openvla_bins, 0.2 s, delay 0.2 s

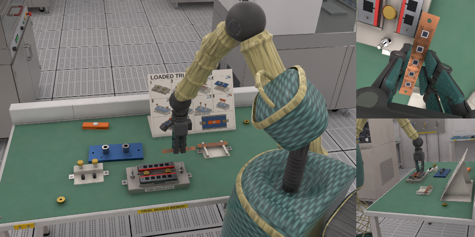R 3 121 1636, -3 83 56, -19 -55 81, 24. Base. Camera 1122, 3 -83 -56

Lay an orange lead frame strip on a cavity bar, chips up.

100 144 121 128 128 128 43 128 128 128
